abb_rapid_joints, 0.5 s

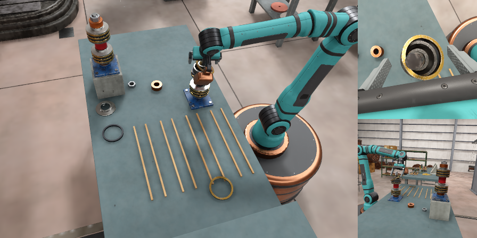R joints 10 -17 115 -30 85 -80, 446 -180 249, -14 -48 -87, -96 28 0, 110. Camera 890 746 1111, -22 -58 -79, -95 30 4
MoveAbsJ [9.9,-16.7,115.5,-29.9,85.4,-80.3], vmax, fine, tool0;
g_MoveTo 110.0;

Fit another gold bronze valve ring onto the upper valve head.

MoveAbsJ [12.8,-13.7,112.6,-24.9,92.0,-65.0], vmax, fine, tool0;
